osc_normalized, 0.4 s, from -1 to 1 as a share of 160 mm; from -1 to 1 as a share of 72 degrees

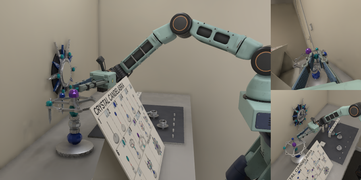R 718 122 1010, 33 94 -4, 94 -33 1, 18. Base. Camera 338 1184 1268, 15 -96 -23, -99 -16 2

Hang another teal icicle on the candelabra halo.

[0.002, -0.003, -0.092, 0.000, 0.000, 0.000, 0.81, 0.000, 0.000, 0.000]
